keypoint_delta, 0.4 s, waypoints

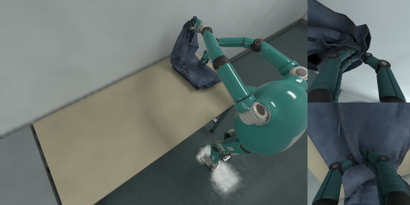R 457 1100 1133, -21 97 -12, -84 -24 -48, 0, tips 0 -5 146, 12 8 148, -12 8 147. L 317 770 1272, -27 25 93, -7 -97 24, 0, tips 0 9 146, 12 -8 147, -12 -6 147. Base. Camera 1195, 2 83 56, 100 -3 0

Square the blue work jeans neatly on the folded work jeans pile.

R506499503493500497485496493t500532478i500473485m500474485 L500499500501500500501500500t500467478i500526485m500524487 B500500500
